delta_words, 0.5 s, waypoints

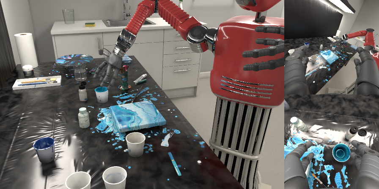R -193 438 1065, -51 82 -26, -43 1 90, 103, tips 18 -59 147, 18 60 147, -18 60 147, -18 -60 147. L 296 158 621, -82 16 55, 51 -25 82, 126, tips 18 74 147, 18 -74 147, -18 -74 147, -18 74 147. Camera 560, 0 43 90, 100 0 0

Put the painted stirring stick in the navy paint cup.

R right 70 down 7 near 118 tipnear 7 ccw 13 tipright 7 close 29t500511499i500479494m500481496r500521492 L right 0
